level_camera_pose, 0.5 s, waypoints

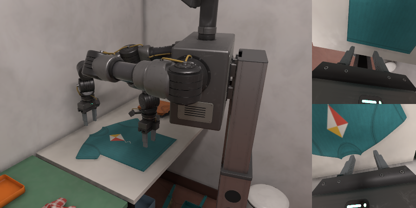R -349 646 1238, 0 100 0, -53 0 -85, 55. L -27 646 1036, 0 100 0, 53 0 85, 55. Base. Camera 764, 0 40 92, 100 -1 0
R413662560500600500447500415055 L493661509500600500553500585055 B500500500

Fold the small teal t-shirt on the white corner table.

R413679559 L493679509
